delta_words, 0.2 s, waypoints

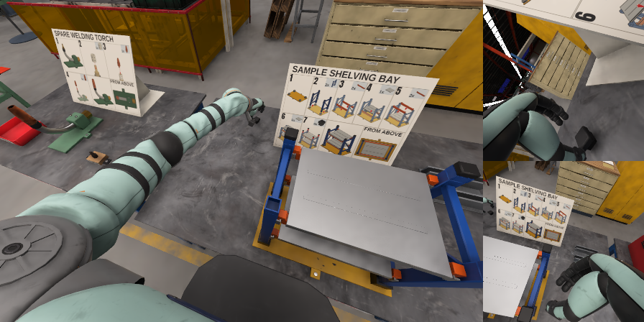R 371 174 29, -49 86 -8, 57 40 72, 24, tips 13 21 105, 18 58 105, 4 58 105. L 35 523 608, 2 96 29, -69 22 -69, 46, tips 13 -10 105, 18 -68 105, 4 -69 106. Base. Head 19 46. Camera 1314, -5 82 57, 100 6 0

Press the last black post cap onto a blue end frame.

R right 0 tipaway 0 open 1t500500499i500500500m500501499 L down 28 away 6 tipaway 1 close 1t500500500i500500500m500500500 B500500500 E499500
